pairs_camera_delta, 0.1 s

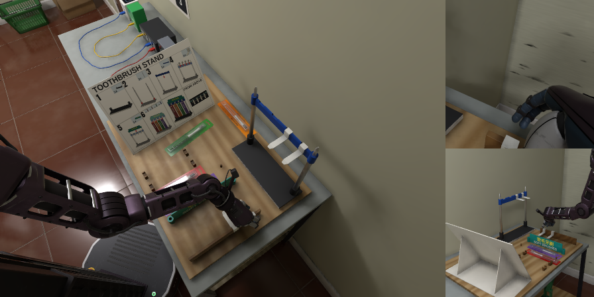R 95 211 813, 43 26 86, 55 68 -48, 33, tips 13 16 104, 20 62 106, 6 62 105, -8 34 55, -18 33 50. Base. Camera 893, -4 -51 -86

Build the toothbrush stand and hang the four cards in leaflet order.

position x=+1 y=+11 z=+20 rotation rx=+0.3 ry=-0.4 rz=+0.2 grip=-8 thumb thumb_x=+0 thumb_y=+4 thumb_z=+0 index index_x=+0 index_y=-6 index_z=+0 middle middle_x=+0 middle_y=-4 middle_z=+0 ring ring_x=+0 ring_y=-1 ring_z=-1 little little_x=+0 little_y=+0 little_z=-1 | base forward=+0 left=+0 turn_left=+0.0
